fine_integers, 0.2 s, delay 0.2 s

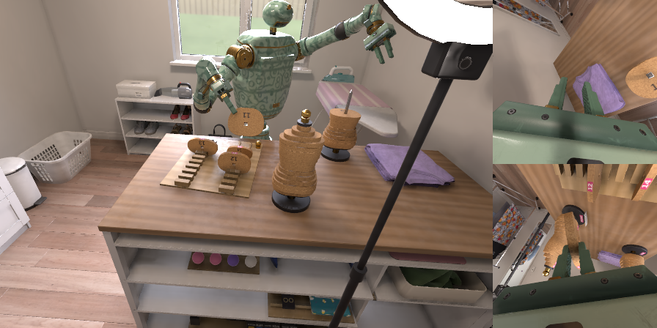R 400 -533 1080, 73 12 -67, -57 64 -51, 15. L 696 19 1286, 66 -27 -70, -71 7 -70, 29. Base. Camera 1149 -1144 1443, -62 57 -53, 66 75 5
39954,-53350,108036,-10358,20861,-3045,1501,69646,1855,128574,-16579,20009,-9684,2883,0,0,0

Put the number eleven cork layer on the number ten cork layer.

44775,-44528,110891,-10850,19477,-4893,794,69663,1854,128572,-16577,20013,-9689,2883,15,14,0
